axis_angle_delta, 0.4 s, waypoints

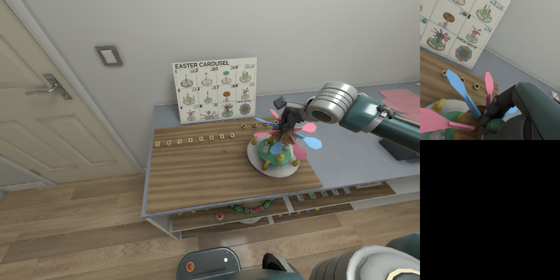R 468 -344 198, -1 0 -100, 95 -30 0, 6, tips 19 39 122, 23 54 123, 6 65 125, -10 43 56, -22 42 50. Base. Camera 127 -15 618, 61 -9 -78, -15 -99 0

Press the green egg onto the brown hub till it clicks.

position: -0.1 -0.3 0.6; rotation: -0.39 -0.55 -0.73 0.3; gripper: 0.0; thumb: -0.3 1.2 -0.4; index: -0.1 -0.2 -0.1; middle: 0.0 -1.1 -0.4; ring: 0.0 -0.1 0.0; little: 0.1 0.0 0.0
base: 0.0 0.0 -0.1
